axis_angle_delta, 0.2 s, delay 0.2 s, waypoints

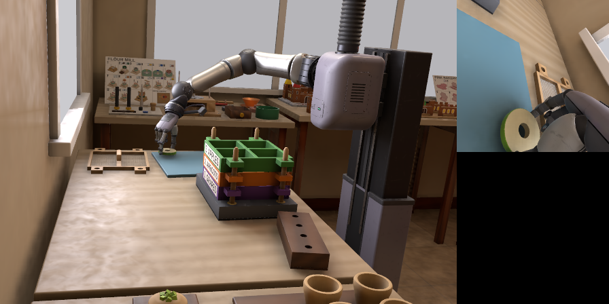R 537 -195 31, 0 0 -100, 65 76 0, 35, tips 13 6 105, 12 72 105, 5 37 57, -8 34 51. Base. Camera 706 1284 420, -24 -94 -25, -97 23 7

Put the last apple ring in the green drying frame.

position: -1.9 6.2 5.4; rotation: -0.11 0.01 -0.99 0.6; gripper: 2.0; thumb: 0.0 0.4 0.0; index: 0.0 -0.5 0.0; middle: 0.0 0.0 0.0; ring: 0.0 0.1 -0.1
base: 0.0 0.0 0.0
